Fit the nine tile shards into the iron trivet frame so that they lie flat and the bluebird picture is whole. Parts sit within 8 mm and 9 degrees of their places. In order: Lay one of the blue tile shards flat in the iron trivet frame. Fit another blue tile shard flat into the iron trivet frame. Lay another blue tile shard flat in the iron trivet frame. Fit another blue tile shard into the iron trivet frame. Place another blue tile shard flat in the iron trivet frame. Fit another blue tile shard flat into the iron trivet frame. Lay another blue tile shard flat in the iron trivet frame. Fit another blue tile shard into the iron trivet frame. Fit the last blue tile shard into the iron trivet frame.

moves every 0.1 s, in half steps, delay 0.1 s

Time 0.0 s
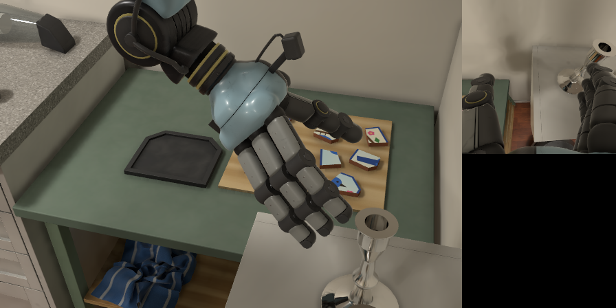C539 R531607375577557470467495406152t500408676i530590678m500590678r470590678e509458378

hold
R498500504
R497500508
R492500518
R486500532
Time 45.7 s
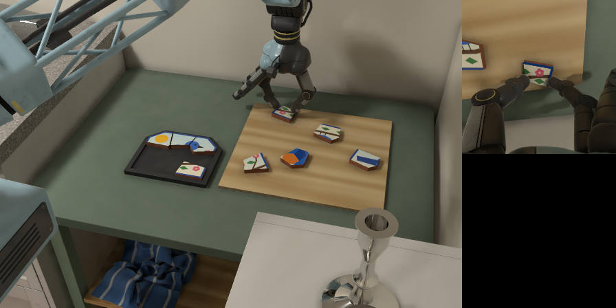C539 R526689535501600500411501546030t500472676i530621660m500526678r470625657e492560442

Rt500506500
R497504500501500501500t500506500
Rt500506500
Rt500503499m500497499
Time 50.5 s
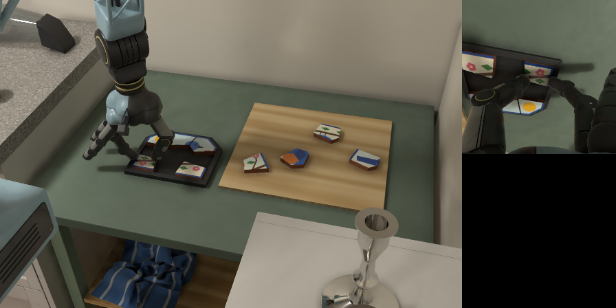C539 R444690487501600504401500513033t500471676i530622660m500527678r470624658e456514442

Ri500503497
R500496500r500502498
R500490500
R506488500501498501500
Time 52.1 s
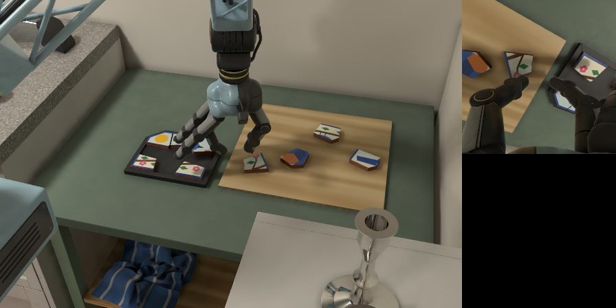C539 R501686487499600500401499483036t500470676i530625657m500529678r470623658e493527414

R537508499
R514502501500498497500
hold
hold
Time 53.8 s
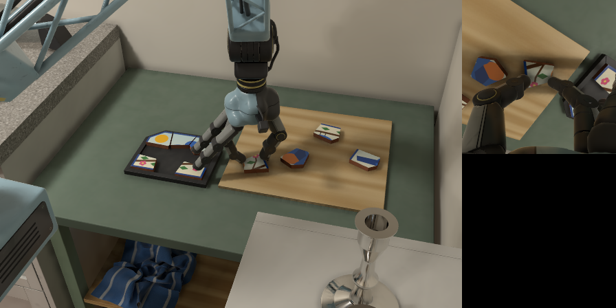C539 R506689486501600501402501482028t500475677i530625657m500526678r470622660e495529415

Rt500506499
Rt500501499
Rt500504499i500498502m500496499r500502498
Rt500506498i500493506m500491498r500499501
Rt500509497i500493506m500488496r500494504
Ri500492506r500492506
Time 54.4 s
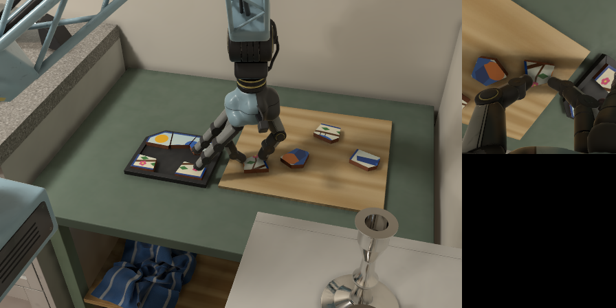C539 R506689486501600501402501482025t500477676i530621660m500525678r470620661e495529415

R497500500i500492506r500492506
R496494498499502501500i500492506r500492505
R494480500i500492505r500492505
R487468501500506500500i500492505r500492505
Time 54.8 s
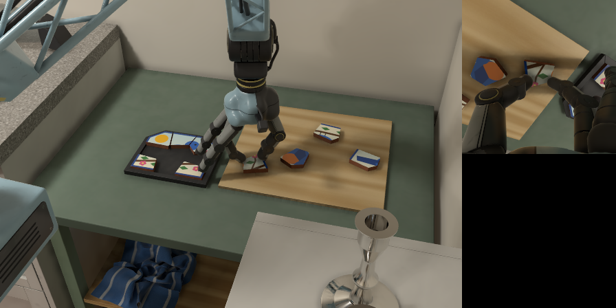C539 R505689485500600500401501483025t500477676i530611667m500525678r470609669e494528414

R464468505500518500500i500492505r500492505
R437478511500532500500t500507497i500492505m500491497r500492504
R414492515500542500500t500508497i500492504m500490497r500495502
R401502516500548500500i500495502m500489497r500497501
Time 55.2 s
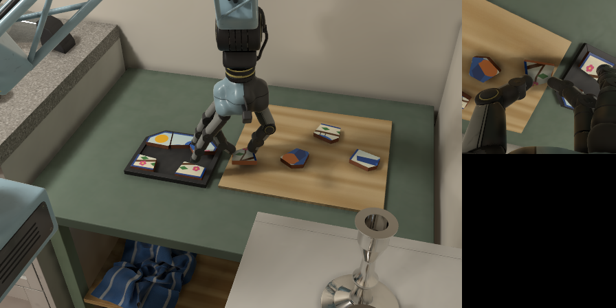C539 R496683487501600500400501500025t500477676i530601674m500525678r470599674e485521419

R406508515500546500500i500497501r500496502
R419512511499538501500i500497501
R447508507499526501500
R473504503500514500500
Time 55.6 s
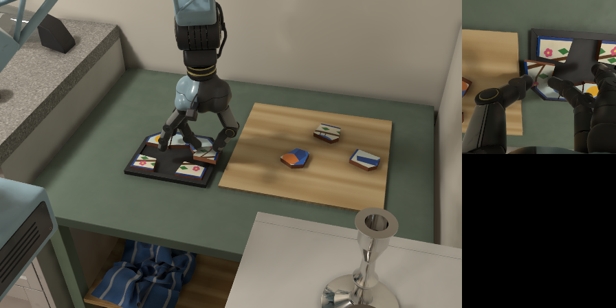C539 R477685490500600500405500530025t500478676i530596676m500526678r470595676e473517431

R490502501
hold
R500500500t500506498m500493497
Rt500504499i500503499m500496499r500504498
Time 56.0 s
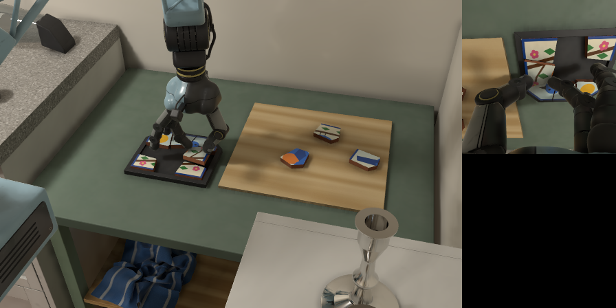C539 R475686490501600500406501534025t500478676i530595676m500526678r470595677e472517432

Ri500507497r500507496
R501502501504500499500i500508496r500509495
R504504502508500500500i500507496r500507496
R503508500507500499500i500505497r500505497
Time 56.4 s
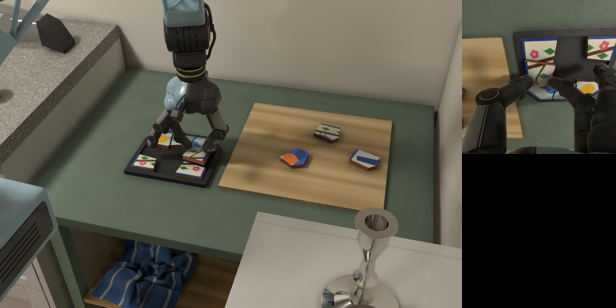C539 R475686490501600502406500534025t500478676i530602673m500526678r470602673e472517431

R501510499
R500512500
R500512500
R503512497i500501499r500502499
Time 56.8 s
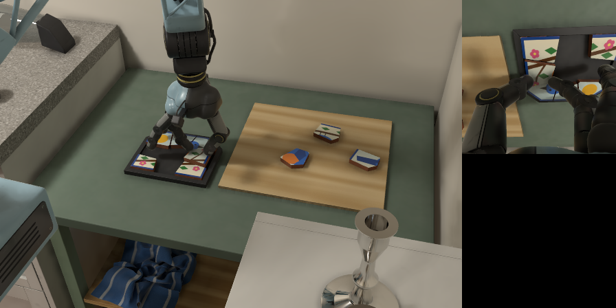C539 R476688490501600504406500534025t500478676i530606671m500526678r470606670e472518433

R503508497501498501500
R504502499
Rt500503499i500501500
Rt500500499i500505497m500496499r500505497
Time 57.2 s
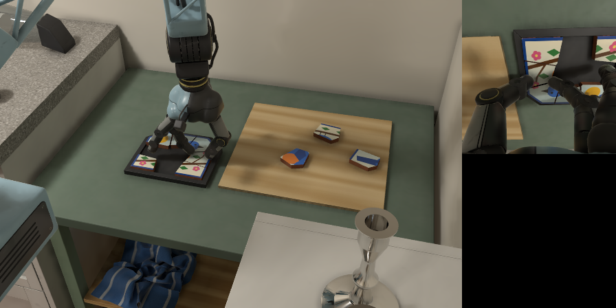C539 R477690490501600505406499533025t500478676i530607670m500526678r470607670e473519432

Rt500496500i500511493m500499499r500512492
Rt500493500i500516488m500501500r500514490
Rr500512490
Ri500507494r500507494
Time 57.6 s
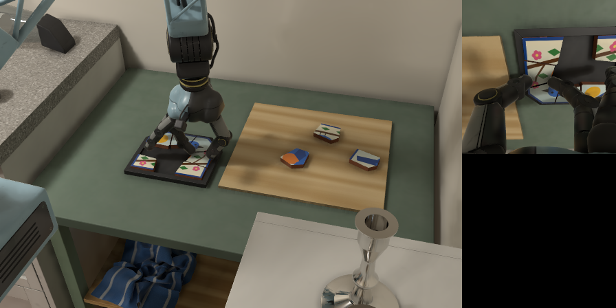C539 R477690490501600505406499533029t500474676i530620661m500526678r470620661e473519432

hold
R500496500
R501490499
R504488499
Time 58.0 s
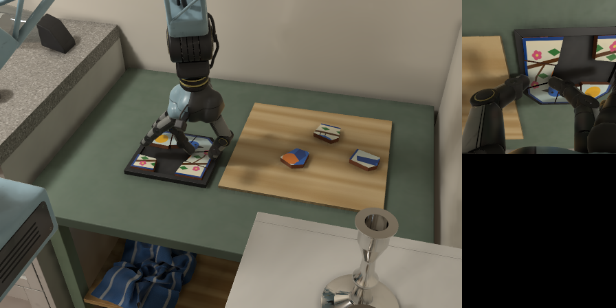C539 R477689490501600505406499533032t500471676i530624657m500527678r470625657e473518432

R514488498t500498500m500502500
R543482500499502499500t500495500m500505500
R572474500497504500500t500494500m500506500
R602476500499504501500m500504500e560518444
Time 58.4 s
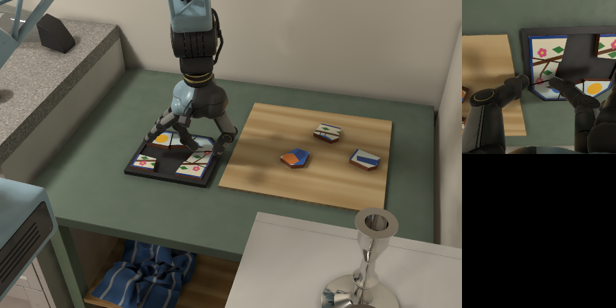C539 R483685490502600504406500534038t500468676i530624657m500530678r470625657e477517427

R622486498499504501500e568532444
R633494499499506501500e565540453
R632498500499506501500e560544462
R632502497499506499500e556548469
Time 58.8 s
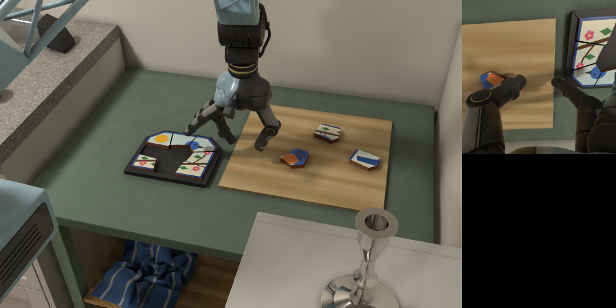C539 R508682490500600503407499537044t500465676i530624657m500533678r470625657e491525416

R632502497499506499500
R630502499499506499500
R632504500499506499500
R630510499497506500500
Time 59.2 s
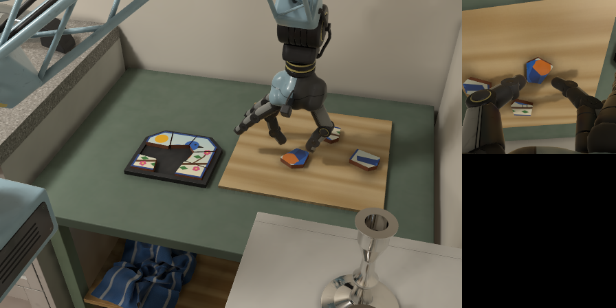C539 R536683489500600502409499541045t500465676i530624657m500533678r470625657e502537411

R629514497
R616518501499504499500
R596518500499504499500
R564514499500504497500
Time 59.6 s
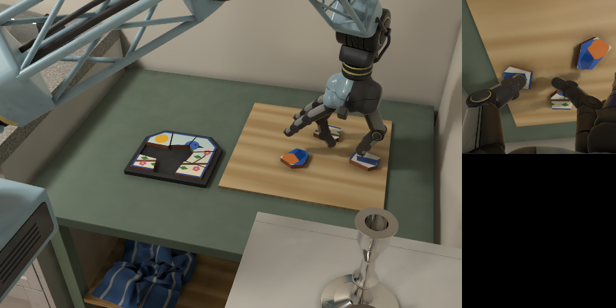C539 R563686489498600500410499544045t500465676i530624657m500533678r470625657e509554411

R533508500
R511502501
hold
hold
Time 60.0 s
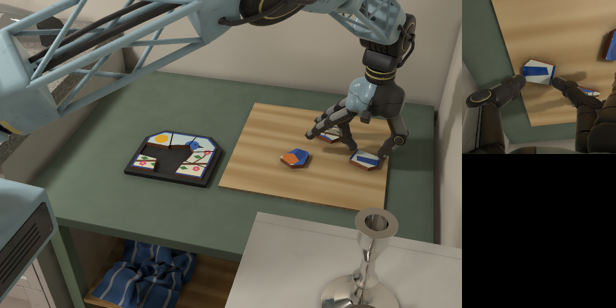C539 R570687489499600500411499545045t500465676i530624657m500533678r470625657e510557411

hold
R499498501
hold
hold
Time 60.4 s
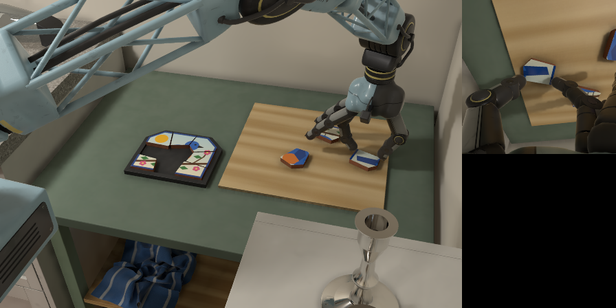C539 R569687489500600500411500545045t500465676i530624657m500533678r470625657e510556411

R499498501
hold
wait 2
R499506499
R497512500
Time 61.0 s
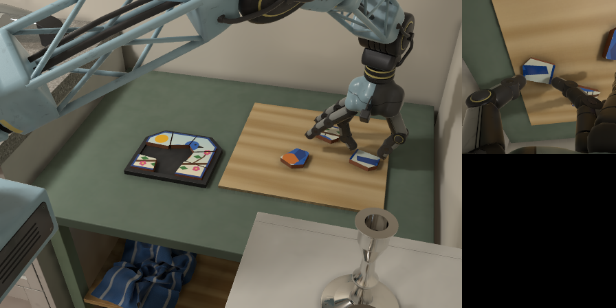C539 R569687489500600500411500545045t500465676i530624657m500533678r470625657e510556412

R497514500
R499510501t500502500m500498500
Rt500505500m500495500
Rm500495500
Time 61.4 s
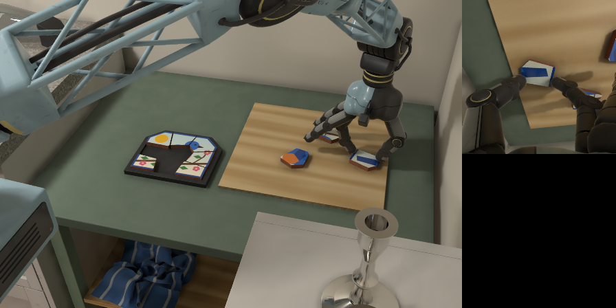C539 R569689489500600500411500545042t500466676i530624657m500531678r470625657e510558412

Rt500505500m500499500
Rt500505500
Rt500505500
Rt500505500
Rt500505500
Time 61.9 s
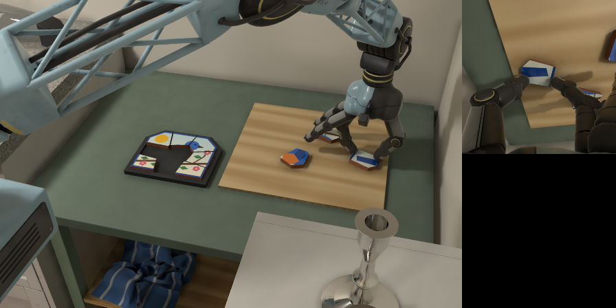C539 R569689489500600500411500545036t500472676i530624657m500531678r470625657e510557412

Rt500502499m500495499r500499501
Rt500505498i500496504m500491497r500495504
R497504500499500501500t500507497i500493506m500487496r500493506
Ri500493506r500492506
Ri500492506r500492506
R499498499t500508498i500492506r500492506
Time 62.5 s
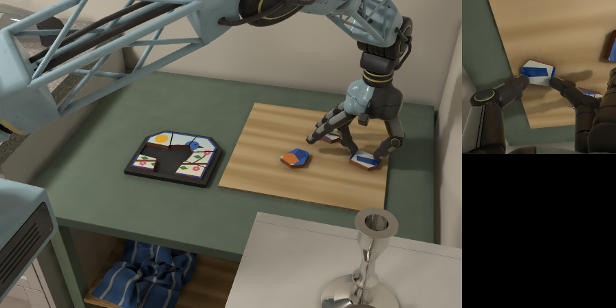C539 R569689489500600500411500545034t500471676i530618663m500528677r470617663e510558412

R497492500i500492506r500492505
R496480501i500492505r500492505
R486468502i500492505r500492505
R460468503500498500500i500493504r500492505e488458489
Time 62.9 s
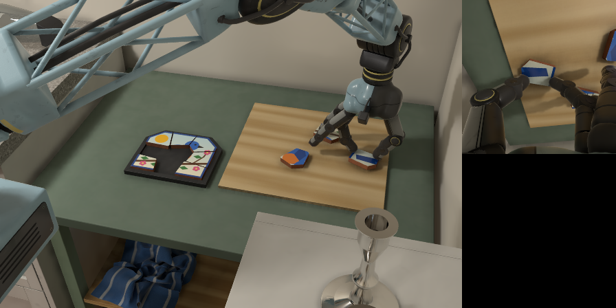C539 R568687490500600500411500545034t500471676i530607670m500528677r470607670e509554412

R429476505500494500500i500493504r500492505
R399488507500492500500r500492504
R378494510500492500500
R368498511500490500500
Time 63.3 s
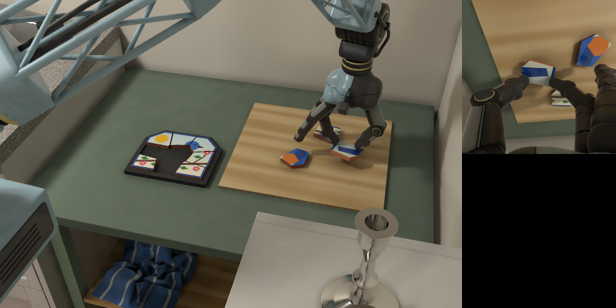C539 R551683491500600500409500542034t500471676i530600674m500528677r470597675e503542412

R368498511499490501500i500498501r500498501
R369498510500490503500
R369498510500490503500e462458521
R369498510500490503500e460462525
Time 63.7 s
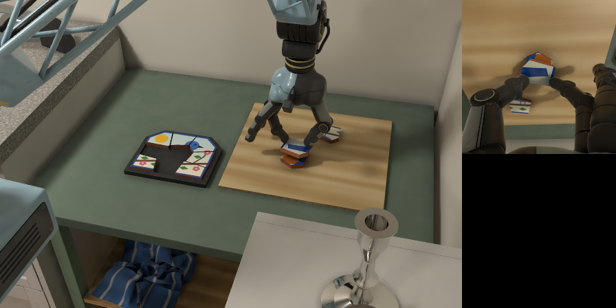C539 R523683493501600500406501535034t500471676i530598675m500528677r470595676e494530417

R369498510499490501500e454464530
R369500510499490501500
R368500511499490501500
R370498511500490503500
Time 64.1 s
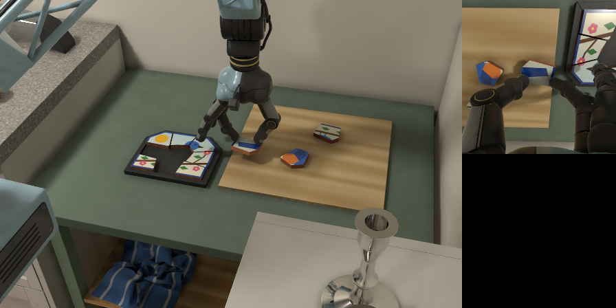C539 R495683495501600499404501528034t500471676i530598675m500528677r470595677e483522425

R368498511501490501500
R369502510500490500500
R371508508499492501500
R385510509499492501500
